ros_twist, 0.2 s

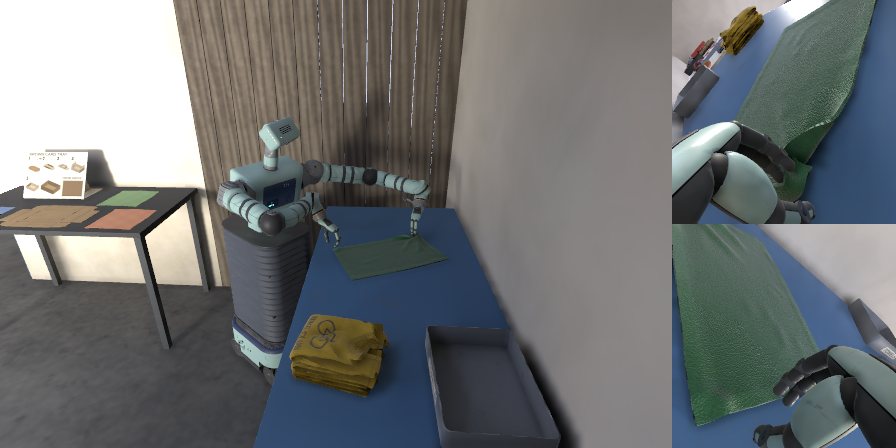R 417 50 63, -1 1 -100, 99 10 -1, 30, tips 13 18 104, 18 61 105, 3 61 105. L 589 433 37, -2 1 -100, -47 88 1, 31, tips 13 -18 104, 18 -62 105, 3 -60 105. Base. Camera 1492 -1006 848, -64 64 -42, 72 70 -2

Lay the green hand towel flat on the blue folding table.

right_twist: {linear: {x: 0.066, y: -0.020, z: 0.070}, angular: {x: 0.00, y: 0.00, z: 0.00}}
right_gripper: {position: 0.030}
right_thumb: {thumb_x: 0.000, thumb_y: 0.000, thumb_z: 0.000}
right_index: {index_x: 0.000, index_y: 0.000, index_z: 0.000}
right_middle: {middle_x: 0.000, middle_y: 0.000, middle_z: 0.000}
left_twist: {linear: {x: -0.025, y: -0.003, z: 0.113}, angular: {x: 0.00, y: 0.00, z: 0.00}}
left_gripper: {position: 0.030}
left_thumb: {thumb_x: 0.000, thumb_y: 0.000, thumb_z: 0.000}
left_index: {index_x: 0.000, index_y: 0.000, index_z: 0.000}
left_middle: {middle_x: 0.000, middle_y: 0.000, middle_z: 0.000}
cmd_vel: {linear: {x: 0.000, y: 0.000}, angular: {z: 0.00}}
